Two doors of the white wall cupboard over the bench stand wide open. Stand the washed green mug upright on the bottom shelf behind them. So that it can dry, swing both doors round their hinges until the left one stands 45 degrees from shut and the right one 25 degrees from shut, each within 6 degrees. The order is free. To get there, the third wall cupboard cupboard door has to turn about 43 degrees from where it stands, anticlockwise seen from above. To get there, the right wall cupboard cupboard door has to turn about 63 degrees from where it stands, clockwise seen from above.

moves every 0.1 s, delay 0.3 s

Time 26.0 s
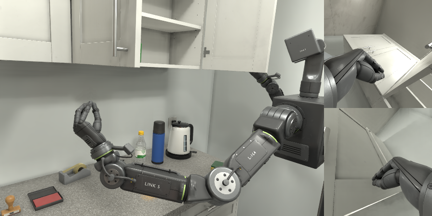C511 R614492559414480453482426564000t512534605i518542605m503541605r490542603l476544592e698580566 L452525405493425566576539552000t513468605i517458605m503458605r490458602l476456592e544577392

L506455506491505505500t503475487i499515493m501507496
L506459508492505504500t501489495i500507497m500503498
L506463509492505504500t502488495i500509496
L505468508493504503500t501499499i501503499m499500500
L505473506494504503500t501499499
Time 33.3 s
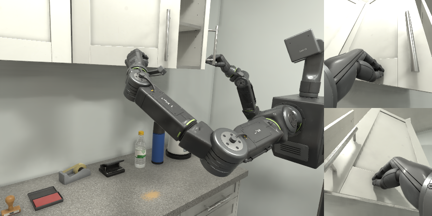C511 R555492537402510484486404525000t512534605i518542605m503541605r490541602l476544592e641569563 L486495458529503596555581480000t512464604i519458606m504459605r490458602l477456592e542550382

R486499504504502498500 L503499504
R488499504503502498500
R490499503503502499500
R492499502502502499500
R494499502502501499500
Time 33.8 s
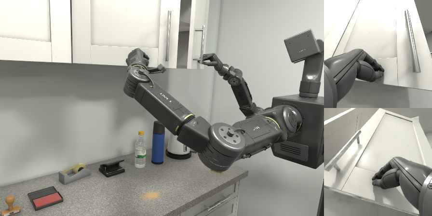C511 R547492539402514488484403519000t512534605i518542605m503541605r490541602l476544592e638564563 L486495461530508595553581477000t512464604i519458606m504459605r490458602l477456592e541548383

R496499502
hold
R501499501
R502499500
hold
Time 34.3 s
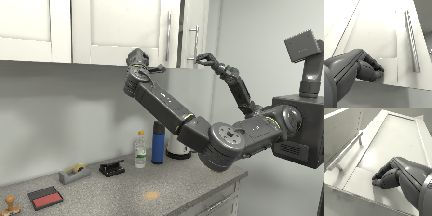C511 R544492540402515490483403517000t512534605i518542605m503541605r490542602l476544592e637562563 L486495461530508595553581477000t512464604i519458606m504459605r490458602l477456592e541548383

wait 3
R503499500
R504499500
hold
Rt501503499
hold
R502499500
hold
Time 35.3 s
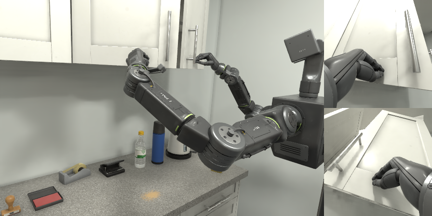C511 R544491540402515490483403517000t512534605i518542605m503541605r490542602l476544592e637562564 L486495461530508595553581477000t512464604i519458606m504459605r490458602l477456592e541548383

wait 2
Rt501504499 Li499502499
hold
R504500499 L502499498
R512500495 L501500489
R523502491t501503499m500501500r500501500 L501501477t500498499m499500500r500499500l500499500
R537506485t500491502i501510503m500512503r499512503l497510502 L500505462t500510502i501490502m499489503r499488503l497491502
R545512481t500470502i502529503m499527504r499529504l497526501 L499511452t499531503i503469503m499472505r498471504l497474501
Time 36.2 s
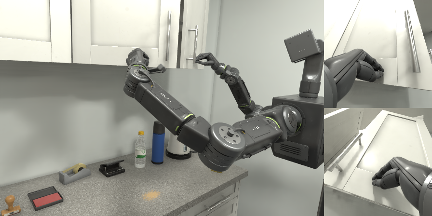C511 R545492540402516490483403517000t512534605i518542605m503541605r490542602l476544592e638563564 L486495460530508595553581477000t512464604i518457606m504459605r490458602l477456592e541548383

R544526480t501458499i501544500m500543501r499540501l499537496 L499524453t500545499i501458499m501459501r499460501l498462496
R537537483t501464497i499535498m500533499r501536497l502533492 L499537460t500538497i499465496m501462497r501464497l501469494
R527543488500500500500i499524495m501519497l503520493 L500543472i498479496l502483494
R519542492m501510497r501510497l502509495e526535491 L500541481r501490497l503491495
R513535495e522527492 L501534488t501502499i499497499
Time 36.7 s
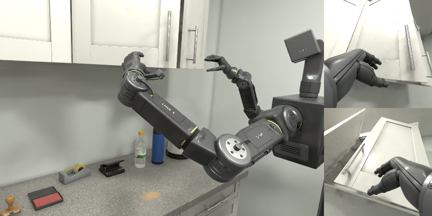C511 R561499533402515491484403517069t512498606i519579607m503580608r488580605l474579590e646573564 L485503442529507595553581477070t512503605i520419606m503421608r488420605l474421590e545556380

R510527496i500504499m500504499e518520493 L501526491t501500500i499500500
R507515497e510512495 L502515494500500500500
R504507499e504505498
Re500501500
hold
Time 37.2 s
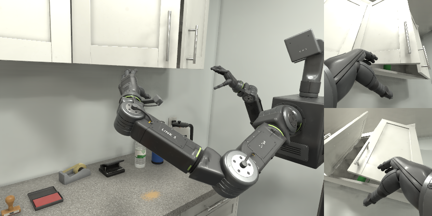C511 R567513530402515491484403517081t513490603i518588605m504590606r489590602l477585587e655585561 L484517436530507595553581477080t513511603i518411604m503410605r489410602l477415587e549564379

hold
hold
hold
hold
hold
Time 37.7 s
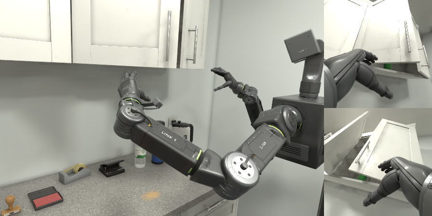C511 R566514531402515491483403517081t513490603i518589604m503590606r489590602l477585587e655585561 L484518436530507595553581477080t513511603i518411604m503410605r489410602l477414587e549564379

hold
hold
hold
hold
hold
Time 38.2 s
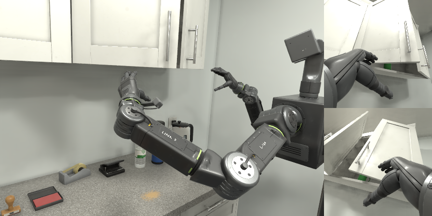C511 R567514530402515491483403517081t513490603i518589604m503590606r489590602l477585587e655585561 L484518436530507595553581477080t513511603i518411604m503410605r489410602l477414587e549564379

hold
hold
hold
hold
hold
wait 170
done
